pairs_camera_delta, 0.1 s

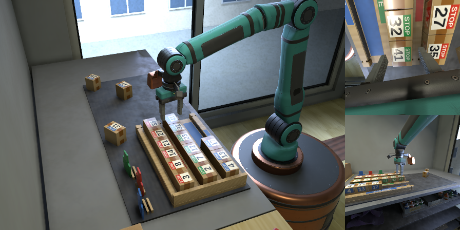R -5 -3 1318, 0 83 55, -85 29 -44, 66. Camera 852, 0 -83 -56

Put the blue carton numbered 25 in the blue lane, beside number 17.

position x=-58 y=-32 z=+46 rotation rx=+0.6 ry=-3.2 rz=-2.1
